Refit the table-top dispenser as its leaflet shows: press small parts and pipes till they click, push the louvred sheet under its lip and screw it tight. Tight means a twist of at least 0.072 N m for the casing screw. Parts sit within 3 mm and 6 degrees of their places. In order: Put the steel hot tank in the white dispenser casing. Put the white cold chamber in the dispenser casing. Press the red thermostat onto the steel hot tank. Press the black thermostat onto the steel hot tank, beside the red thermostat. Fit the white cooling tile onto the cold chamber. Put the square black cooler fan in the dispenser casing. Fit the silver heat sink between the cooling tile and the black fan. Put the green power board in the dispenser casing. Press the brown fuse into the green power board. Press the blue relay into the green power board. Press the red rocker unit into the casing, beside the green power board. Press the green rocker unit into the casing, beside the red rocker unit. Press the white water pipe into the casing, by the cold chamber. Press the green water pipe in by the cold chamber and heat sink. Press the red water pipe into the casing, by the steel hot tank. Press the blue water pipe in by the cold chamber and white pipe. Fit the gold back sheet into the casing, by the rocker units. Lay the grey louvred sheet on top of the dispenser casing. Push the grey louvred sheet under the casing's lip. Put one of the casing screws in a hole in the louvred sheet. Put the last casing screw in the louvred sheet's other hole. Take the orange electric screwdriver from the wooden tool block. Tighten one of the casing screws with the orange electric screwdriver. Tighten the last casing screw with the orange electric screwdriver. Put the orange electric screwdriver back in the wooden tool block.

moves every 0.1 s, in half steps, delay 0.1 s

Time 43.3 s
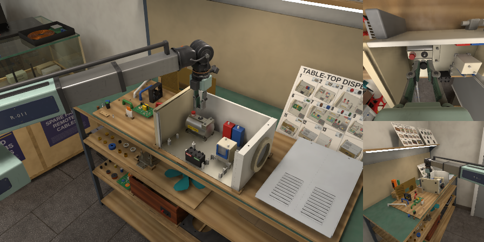C537 R518667501500600500577500436016e496612491

R500530500
hold
hold
hold
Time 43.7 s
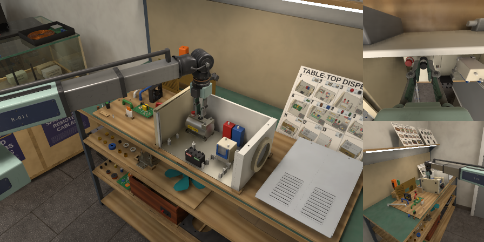C537 R518674501500600500577500436016e496618491

hold
R500502500
R500504500
R500508500
R500510500
R500512500
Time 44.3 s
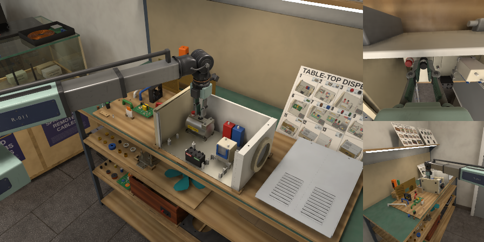C537 R518675501500600500577500436016e496619491

R500512500
R500512500
R500510500
R500508500
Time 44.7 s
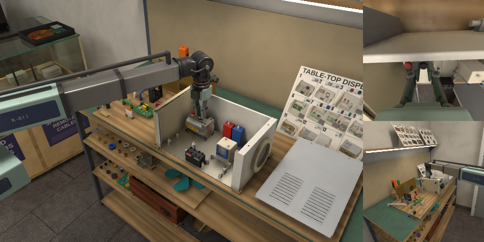C537 R518677501500600500577500436016e496621491

R500506500
R500510500
R500512500
R500514500
R500516500
R500518500
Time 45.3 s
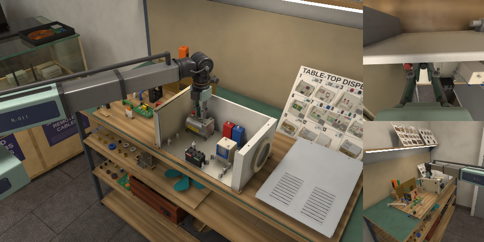C537 R518677501500600500577500436016e496621491

R500520500
R500520500
R500522500
R502502501
hold
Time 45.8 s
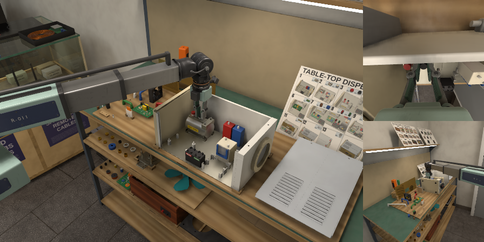C537 R518677501501600500577500436016e496621491

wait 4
R500500500
hold
R500498500
hold
